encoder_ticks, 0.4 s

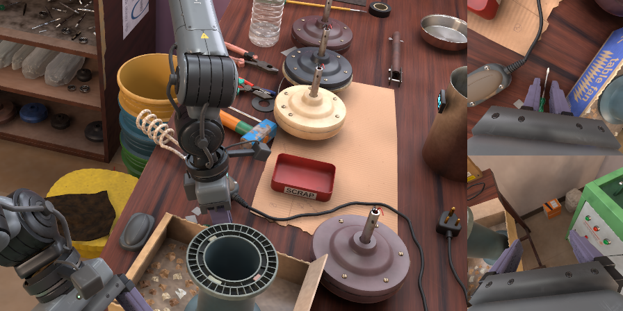R joints 65 76 -94 122 -31 -54 -55, 494 -383 118, 68 -21 -71, -29 -96 0, 94. L joints 77 -2 -106 65 -63 -20 -7, 539 -46 17, 27 -1 -96, 27 -96 8, 22. Torso joints 488. Camera 642 -720 782, -11 74 -66, 97 23 9
2791,2916,978,3436,1699,1436,1421,94,2921,2026,837,2788,1326,1825,1965,22,488

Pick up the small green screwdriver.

2791,2916,978,3436,1699,1436,1421,94,2921,2026,837,2788,1326,1825,1965,0,488
